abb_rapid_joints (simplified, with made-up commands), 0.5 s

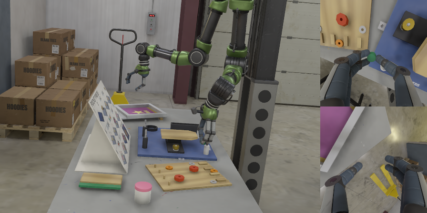R joints 24 7 91 0 -108 0, 521 -414 140, 46 -21 -86, 79 -35 51, 52, tips 0 -35 145, 12 34 146, -12 34 147. L joints 69 -26 113 27 -107 38, 205 393 89, 12 18 -98, 31 -94 -14, 11, tips 0 12 145, 12 -17 147, -12 -15 146. Torso joints 835. Base. Camera 492 1853 587, -6 -97 -24, -100 4 8
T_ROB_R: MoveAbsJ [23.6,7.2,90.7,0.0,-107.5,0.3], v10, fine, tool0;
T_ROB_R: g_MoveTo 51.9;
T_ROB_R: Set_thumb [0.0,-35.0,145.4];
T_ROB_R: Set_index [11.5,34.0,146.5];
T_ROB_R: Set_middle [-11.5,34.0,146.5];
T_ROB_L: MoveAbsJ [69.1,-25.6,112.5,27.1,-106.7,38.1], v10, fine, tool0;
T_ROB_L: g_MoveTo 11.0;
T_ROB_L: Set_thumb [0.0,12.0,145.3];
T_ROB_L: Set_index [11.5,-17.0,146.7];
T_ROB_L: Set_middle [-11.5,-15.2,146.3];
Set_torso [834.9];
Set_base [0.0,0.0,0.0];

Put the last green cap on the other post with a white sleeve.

T_ROB_R: g_MoveTo 52.5;
T_ROB_R: Set_thumb [0.0,-35.4,145.3];
T_ROB_R: Set_index [11.5,34.2,146.4];
T_ROB_R: Set_middle [-11.5,34.5,146.5];
T_ROB_L: MoveAbsJ [76.6,-31.1,116.2,36.1,-102.9,65.4], v150, fine, tool0;
T_ROB_L: g_MoveTo 0.0;
T_ROB_L: Set_thumb [0.0,6.2,143.2];
T_ROB_L: Set_index [11.5,-11.4,144.9];
T_ROB_L: Set_middle [-11.5,-10.5,144.5];
Set_base [0.0,0.1,0.0];
